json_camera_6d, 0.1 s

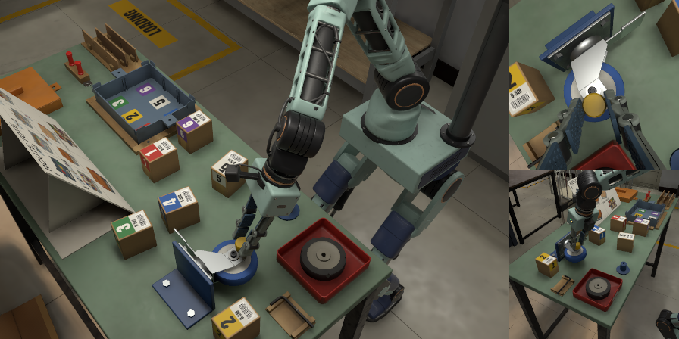R -20 139 1067, -34 71 62, -33 -71 63, 30. Base. Camera 1025, 1 -66 -75
{"arm": {"position": [-0.020, 0.139, 1.067], "rotation": [-0.881, -0.011, -0.473, -0.327, -0.708, 0.626], "gripper": 0.030}, "base": [0.000, 0.000, 0.000]}

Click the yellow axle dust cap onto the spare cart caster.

{"arm": {"position": [-0.036, 0.146, 1.065], "rotation": [-0.903, 0.038, -0.429, -0.327, -0.707, 0.626], "gripper": 0.021}, "base": [0.000, 0.000, 0.000]}
